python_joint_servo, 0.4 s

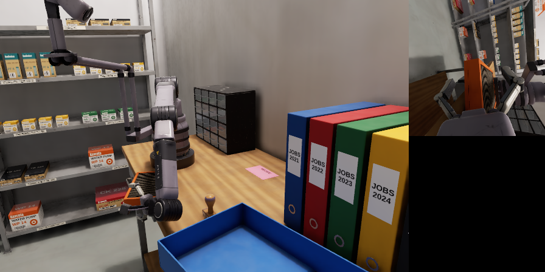R joints 63 95 48 -37 107 -112, 74 -402 28, -87 44 -23, -21 11 97, 90. Camera 587 -1050 455, -36 89 -27, 93 36 -5
arm.servo_j([1.104, 1.656, 0.841, -0.646, 1.860, -1.949])
arm.gripper.move(0.090)

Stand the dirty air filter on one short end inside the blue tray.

arm.servo_j([1.104, 1.631, 0.936, -0.595, 1.868, -1.848])
arm.gripper.move(0.058)
